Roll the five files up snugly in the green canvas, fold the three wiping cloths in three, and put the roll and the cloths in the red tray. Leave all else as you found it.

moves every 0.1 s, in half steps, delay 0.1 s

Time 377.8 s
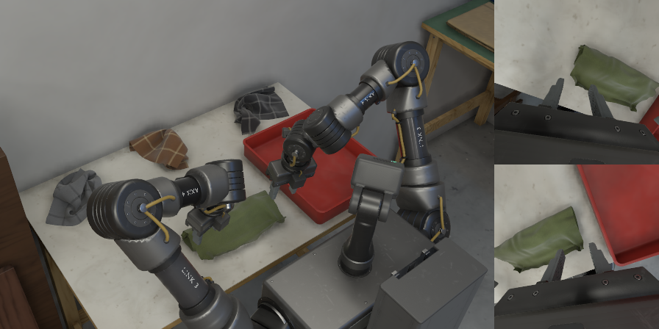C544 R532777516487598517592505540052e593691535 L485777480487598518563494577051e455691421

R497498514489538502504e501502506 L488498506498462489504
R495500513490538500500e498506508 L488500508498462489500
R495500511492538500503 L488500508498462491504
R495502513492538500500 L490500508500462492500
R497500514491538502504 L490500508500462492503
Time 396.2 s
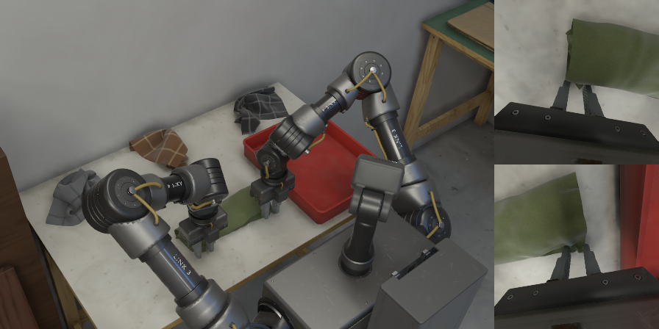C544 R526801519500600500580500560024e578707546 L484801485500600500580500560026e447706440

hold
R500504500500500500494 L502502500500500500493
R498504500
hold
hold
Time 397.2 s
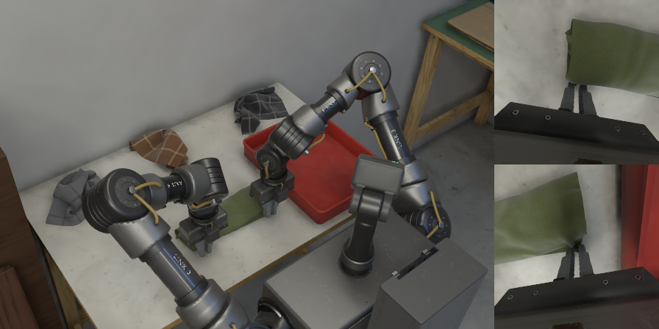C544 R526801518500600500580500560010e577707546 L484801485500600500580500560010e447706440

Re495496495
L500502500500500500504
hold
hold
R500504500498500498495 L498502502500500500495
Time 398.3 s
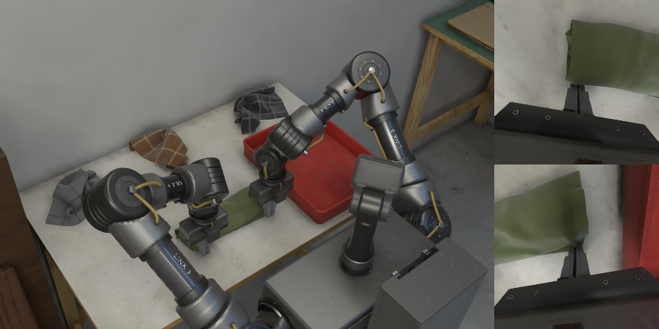C544 R525801518500600500580500560002e577706545 L484801485500600500580500560001e447706440

hold
R503500497 L503496497
R508494492 L506490493
R511482488 L508482490e507482485
R511470486 L509472488
R506462491 L506464491
R501460496 L503460497
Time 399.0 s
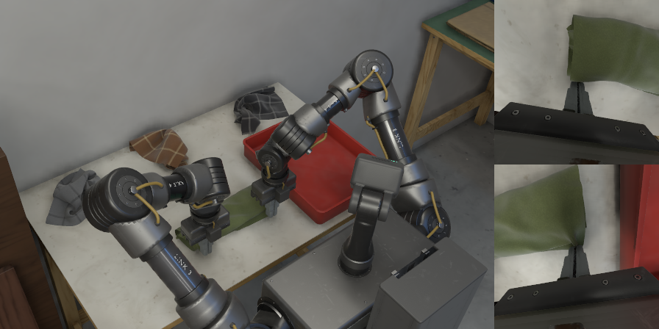C544 R527798516500600500580500560002e579704544 L485798483500600500580500560001e449703437

R498458500 L500458502
R498458502 L499458504
R497458503 L499458506
R494460509 L496460507
R489462514498500500500 L491462514498500498500
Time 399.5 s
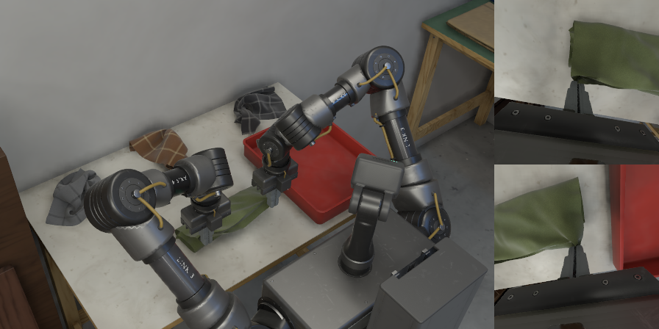C544 R527787516500600500580500560002e583699541 L486787484500600500580500560001e451699432

R486466517497500497500 L486466517497500497500
R483468523495500497500 L483470523495500497500
R480472524495500497500 L482472525495500497500e521488509
R480474526495500497500 L481474529495500497500
R479478528497500495500 L479476528495500497500
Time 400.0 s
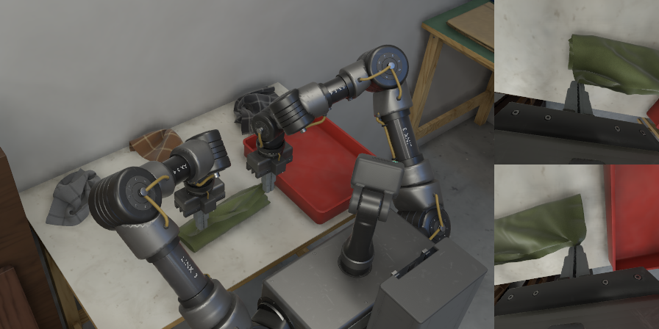C544 R523779521502600496580501560002e584697538 L482779488503600497580500560001e454696432

R477480530497500495500e480492479 L477480530495500497500
R475484531495500495500e478494479 L477484532495500497500
R475486531495500497500 L477486532495500497500
R476486534495500497500 L476486534495500497500
R476488534495500497500 L476488534495500495500
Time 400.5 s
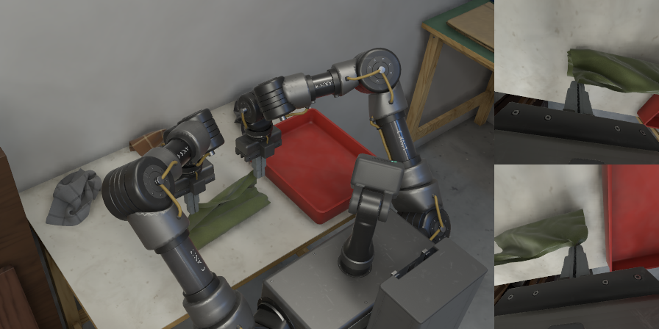C544 R517774528506599492580500560002e578695534 L476773496506600492580500560001e460695438

R477492532495500495500 L477492532495498497500
R477496530497500495500 L477494530495500497500
R479496528497500497500 L479496528497500497500
R483496523497500497500 L485498523497500497500
R488498516 L488500516
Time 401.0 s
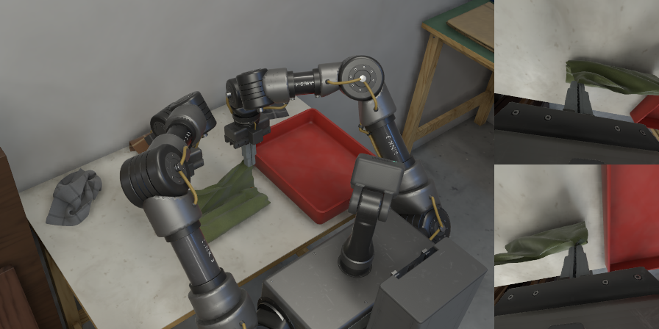C544 R511772536510599487580500560002e569697529 L470771504510599488580500560001e466696446

hold
R500500502
R500500500
L500498500
hold
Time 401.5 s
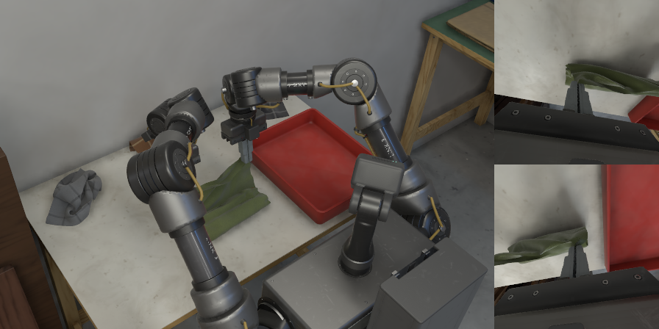C544 R509771538510599487580500560002e566697527 L469771506510599487580500560001e468696449

hold
hold
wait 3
R497500505502500502500 L495502505502500500500
R491502512503500503500 L485502511503500503500
R485506523505500503500 L475504519505500505500
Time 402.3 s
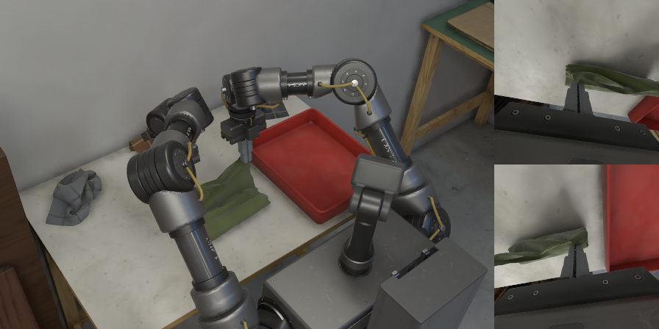C544 R509771539510599487580500560002e566698527 L468771507510599488580500560001e468696449

R481510529507500506500 L470506524507500506500
R478512534508500508500 L467508527509500506500
R478514536508500508500 L467510527509500506500
R478516536509500506500 L467512529509500506500
R478518534507500504500 L467514529507500506500
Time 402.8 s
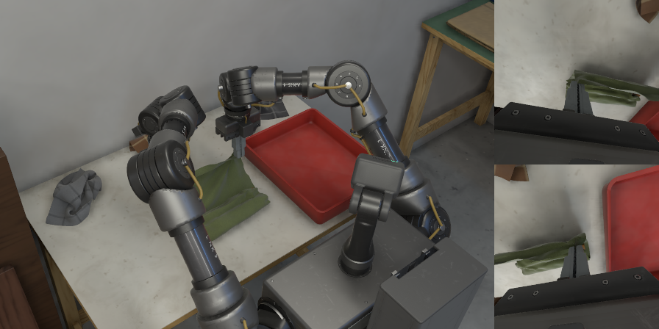C544 R504774547505600493580500560002e564700529 L460773513505600494580500560001e467698451

R476522534507500504500 L467518529507500506500
R478524534505500505500 L471522528505500505500
R480524533505500505500 L473528527505500503500
R481528531 L476530525e485530521
R481530529504502501500 L474532523503498503500e483532521
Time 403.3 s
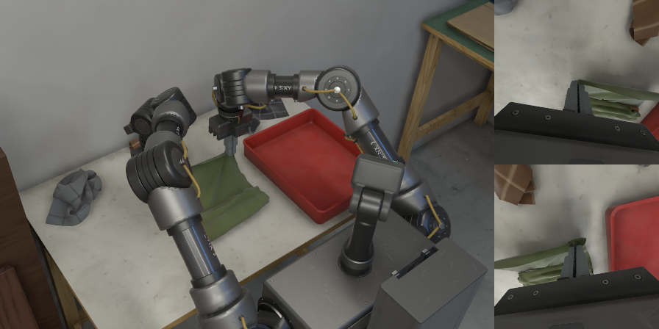C544 R498780555501600498580501561002e560705531 L453779520502600499580499560001e466703456

R482532527504502501500 L474534523
R486530528e482530515 L476534523
R488532526504500501500e480532514 L479534522502500502500
R488534526 L479534520e489534522
R487534522 L482536516e489538522
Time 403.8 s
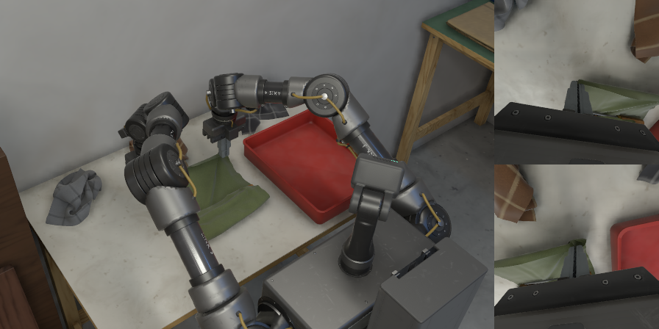C544 R493788561500600499580501561002e554712533 L448787527500600500580499560001e463711462

R489532520e479536510 L482536515e493534521
R489530520 L484532515
R492528519 L484528517
R492524517 L482524516
R495518513 L482518515
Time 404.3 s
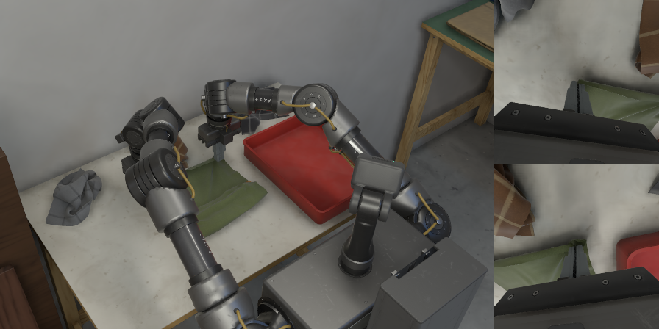C544 R490796565500600500580500561002e549721535 L444796531500600501580499560001e462719467

R497512512 L487510511
R500506510 L490506508
R501502506 L493502505
L494502501
hold
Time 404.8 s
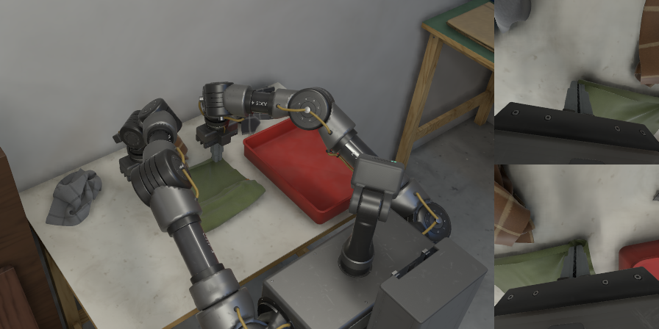C544 R489798567500600500580500561002e547724535 L442798534500600501580499560001e464723471

R503500503
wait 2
R504496499 L499494496
R505492497 L501490494
R507486495 L504484493
R506482493 L506482493
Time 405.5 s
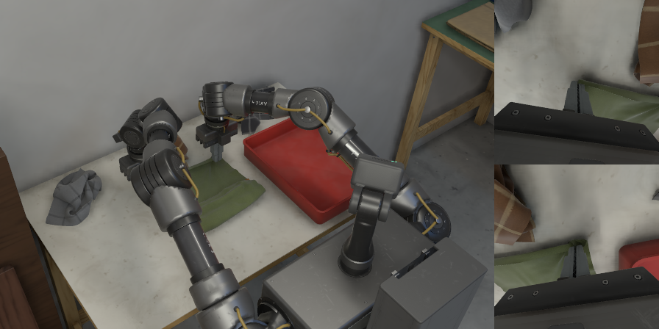C544 R489797567500600500580500560002e547723535 L442797534500600501580499560001e464722471

R506482493 L505484495
R505486495500500500514 L505488495500498500515
L501492494
R506498501500500500530 L497496495500500500531
R507498504 L497496497
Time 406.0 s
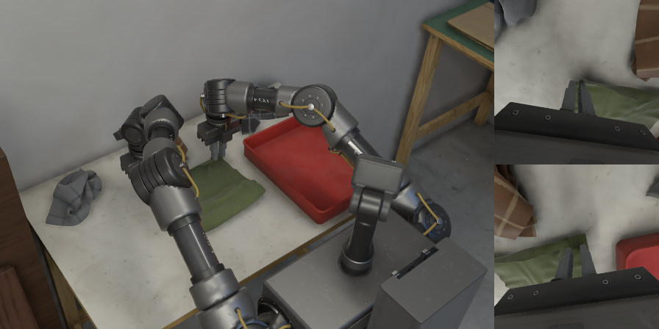C544 R490794566500600500580500560022e548721534 L443794533500600501580499560014e464720470

R509494506 L498494498
R508488502 L501488496
R505480497 L504480493
R506468491 L509468488
R509462486 L516462483
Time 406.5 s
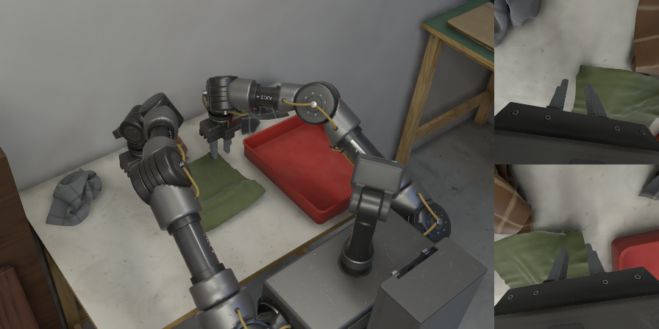C544 R491792566500600500580500560032e550719534 L443791531500600501580499560032e464718469

R516464475 L524464475
R520470467500500500503 L531470470500500502503
R523480460 L536480467
R528486457500502500495 L541486464
R529490455 L541490464498500498495
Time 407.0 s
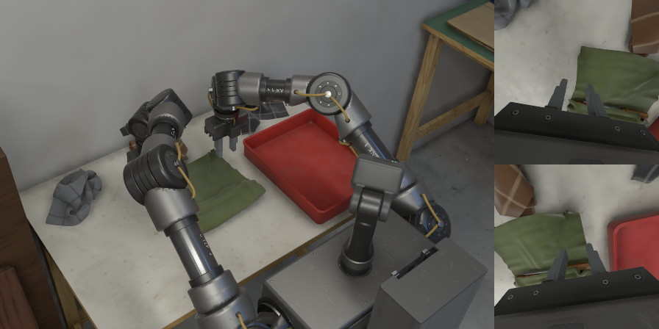C544 R496784559500600501580500560035e556712534 L450784525499600501580500560035e463710461

R529492455 L542494466
R529498455 L540498466
R529502455 L541504464500500500500
R526508457 L537508465
R523510462 L531510470
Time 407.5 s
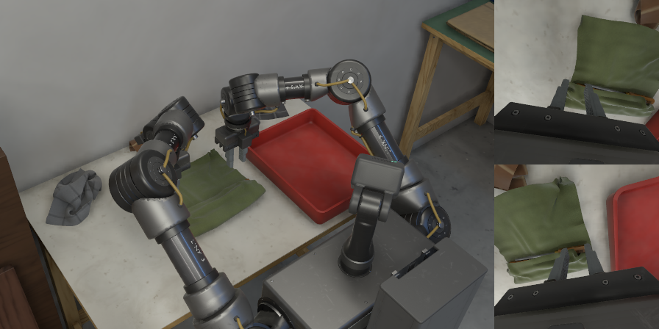C544 R503784547499600501580500560030e566707538 L461783516499600501580500560030e458706453

R517510471 L524510477
R511508480 L518508484
R507506489 L508506492
L503502497
hold
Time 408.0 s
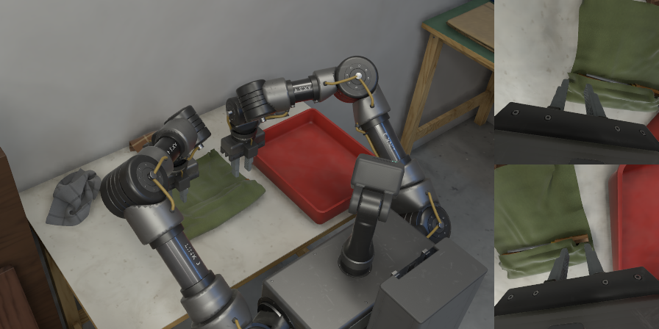C544 R506786542500600501580500560030e570706541 L465785511500600501580500560030e454706449

hold
hold
R495502497 L505502503
R489506493 L511508507
R484514490 L516514510
R482518488 L518520510
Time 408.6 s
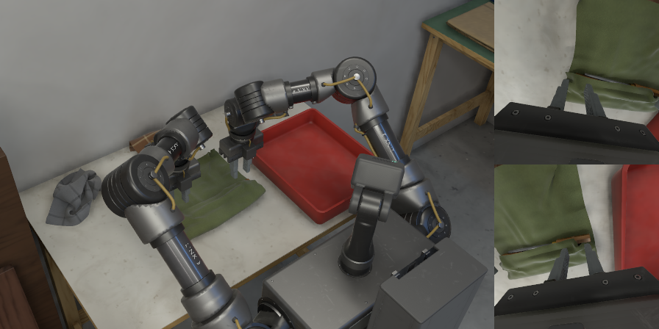C544 R505787541500600500580500560030e569707540 L467786512500600501580500560030e455707450

R482524488 L518524510
R484526490 L516528510
R489528493 L513528507
R495528497 L507528504
R500524498 L502522500
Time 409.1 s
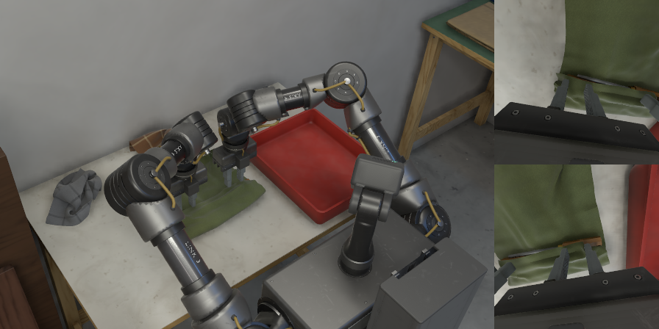C544 R501793539500600500580500560030e564711540 L470793514500600501580500560030e455710454

R500516500 L500516500
R500506500 L498508500
R500502500
hold
R500502500498500500494 L500500500500500500494
hold
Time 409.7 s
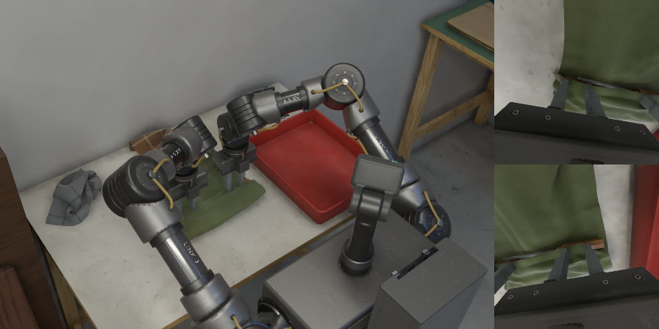C544 R501796539500600500580500560030e563713542 L470796514500600501580500560030e454712455

L502500500500500500494
hold
R498502500500500500495 L500500500500500500495
hold
L500500500
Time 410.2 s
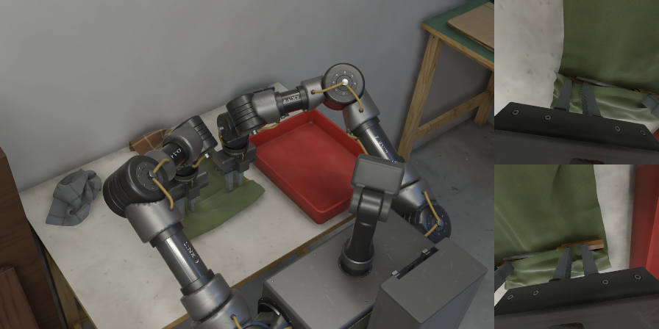C544 R501796539500600500580500560019e563713542 L471796514500600501580500560019e454712455

hold
R500502500500498500495 L502500502500500500495
R498502500
hold
hold
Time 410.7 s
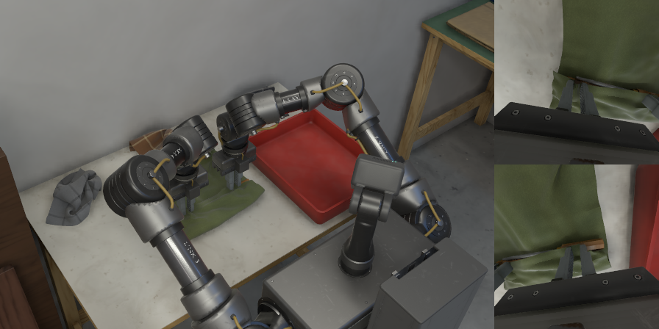C544 R501796538500600500580500560015e563713542 L471796515500600501580500560014e454712455

R500502500500500500495 L500500500500500500495
hold
R498502498
hold
R498502500500500500497 L500500500500500500497
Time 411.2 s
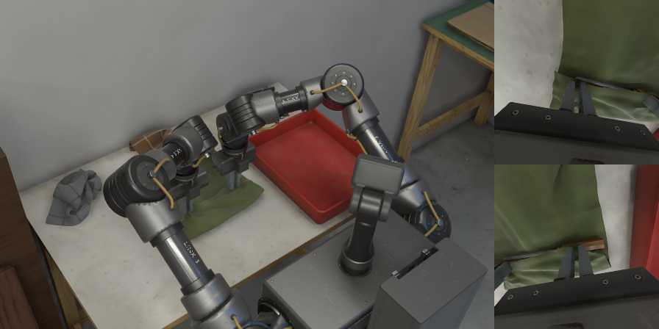C544 R501796538500600500580500560009e563713541 L471796515500600501580500560009e454712455

hold
R500502500500500500505 L502500500
hold
R500502500500500502495
R498502500
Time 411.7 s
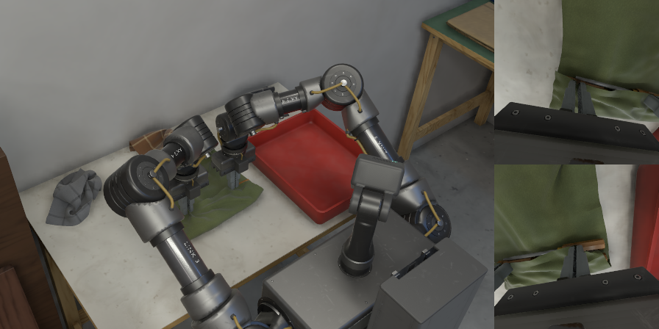C544 R501796538500600500580500560005e563713541 L471796515500600501580500560007e454712455

R500502500500500500500
hold
hold
hold
hold
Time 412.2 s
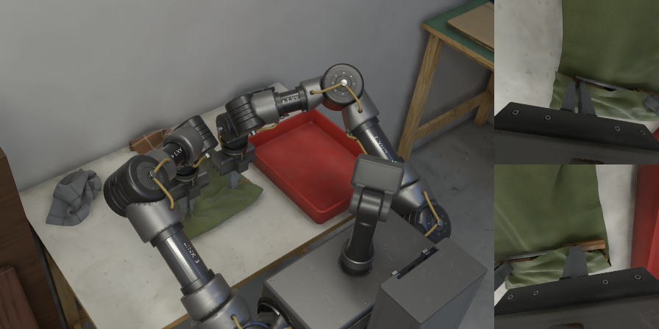C544 R501796538500600500580500560000e563713541 L471796515500600501580500560007e454712455

hold
R502494500500504500514
R505484503500510500509
R509474506500520500500
R513470507500528500500
R513474505500534500504e518478494
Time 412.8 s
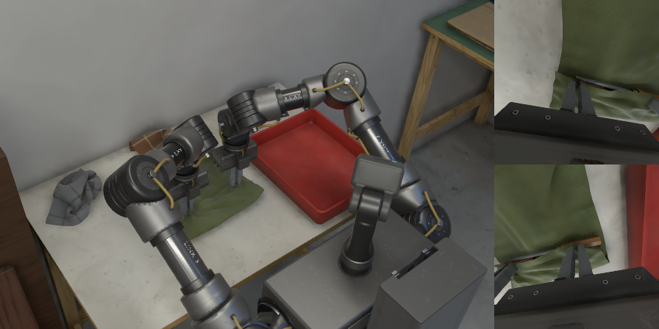C544 R502792539500600500585500552008e564712541 L471796515500600501580500560007e454712455

R513482505500538500507e516476491
R511488505500538500500e513486497
R511490505500540500509
R511492505500538500500
R512494503500540500500e510494502
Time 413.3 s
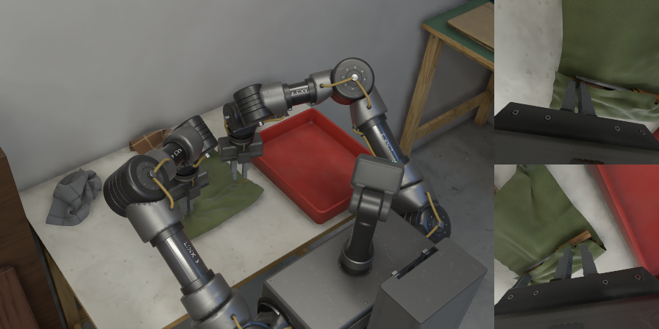C544 R505788540500600500598500521018e568708541 L471796515500600501580500560007e454712455

R510494500500538500500 L500500500
R508494500500540500504
R506496501500538500500e506496499
R506498501500538500500e506490493
R508498500500538498500
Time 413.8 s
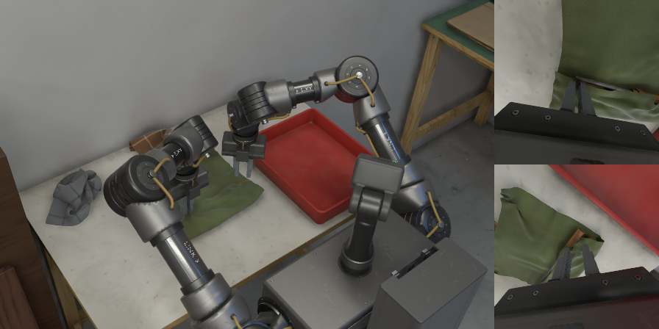C544 R507787541500600500599500487022e570707542 L471796515500600501580500560007e454712455

R506500499500540500504 L500500500
R506502499500540500500
R506502499500538500500
R506500499500538500500e504494499
R504500499500540500503e505488495
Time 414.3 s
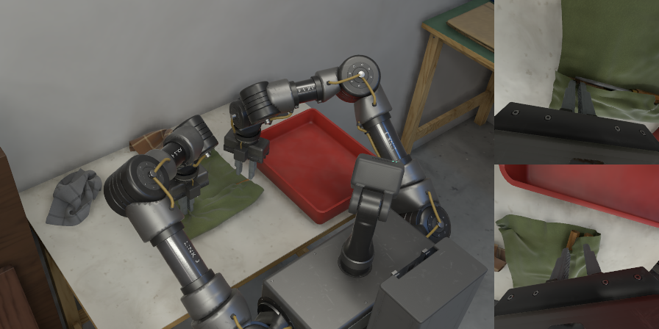C544 R509787541500600500589500454026e571708543 L471796515500600501580500560007e454712455

R504500499500540500500
R505504497498538500500
R504504499498534500500
R502504498500532500500
R502502498500526500500
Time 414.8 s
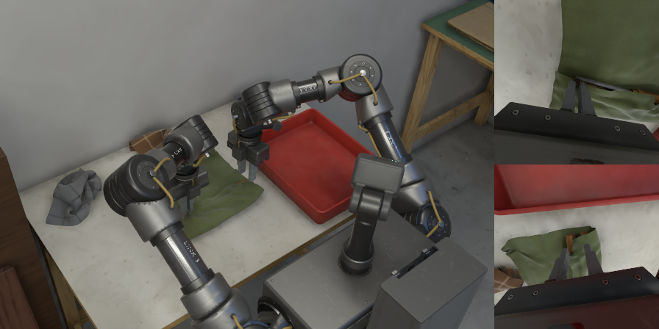C544 R510788540500600500569500427029e572707544 L471796515500600501580500560007e454712455

R502502498500518500500
R500502498
hold
R500500500500500500500
hold
hold
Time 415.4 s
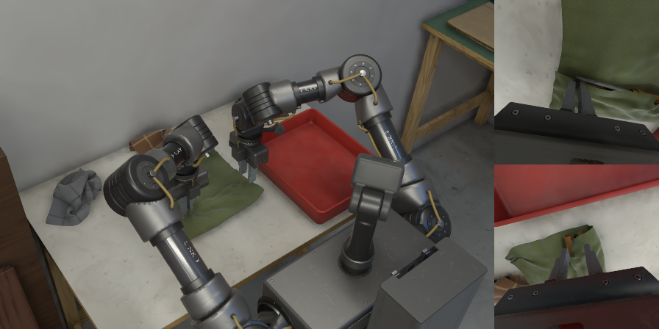C544 R510788540500600500560500420029e572708545 L471796515500600501580500560007e454712455

R500504500500500500505
R500510500500500500503
R498518500
R498524502e495508503
R500526502
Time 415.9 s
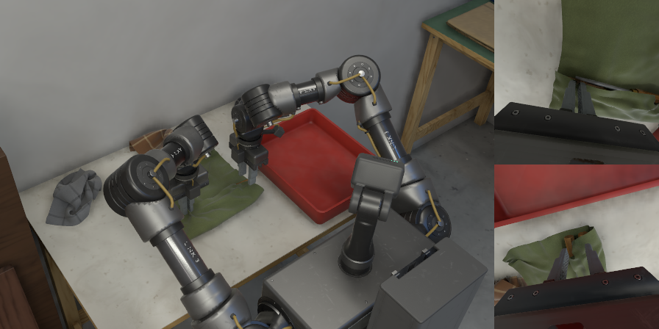C544 R510791540500600500560500420032e572710545 L471796515500600501580500560007e454712455

R502524500
R500518500
R500512500
R500506500
hold
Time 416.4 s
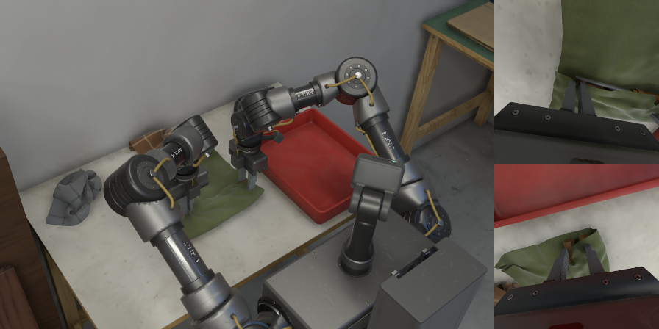C544 R510796540500600500560500420032e571712547 L471796515500600501580500560007e454712455

hold
R500500500500500500495
hold
R500500498
hold
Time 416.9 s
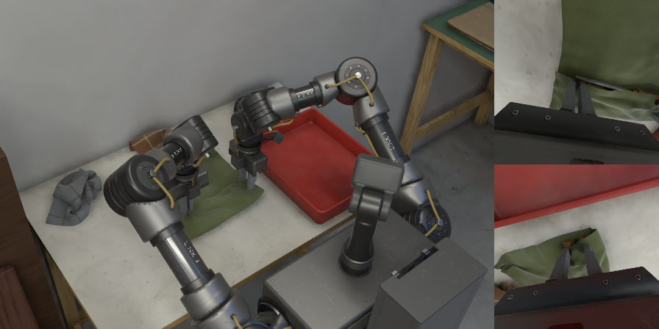C544 R510796540500600500560500420027e571712547 L471796515500600501580500560007e454712455

hold
R500500500500500500493
hold
R502500498
hold
